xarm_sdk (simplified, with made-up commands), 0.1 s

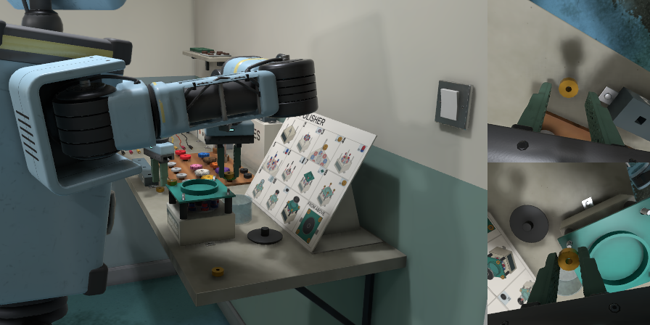R 417 -30 167, 0 0 -100, -89 46 0, 24. L 440 373 38, 1 -1 -100, 0 100 -1, 42. Base. Camera -271 -1024 529, 57 78 -27, 81 -59 1
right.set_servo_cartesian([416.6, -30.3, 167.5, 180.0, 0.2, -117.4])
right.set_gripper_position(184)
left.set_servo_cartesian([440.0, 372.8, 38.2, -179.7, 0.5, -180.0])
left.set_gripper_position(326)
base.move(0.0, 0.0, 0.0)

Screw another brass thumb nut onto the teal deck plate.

right.set_servo_cartesian([416.2, -30.0, 156.3, 180.0, 0.2, -112.6])
right.set_gripper_position(140)
left.set_servo_cartesian([439.6, 372.5, 20.8, -179.7, 0.5, -180.0])
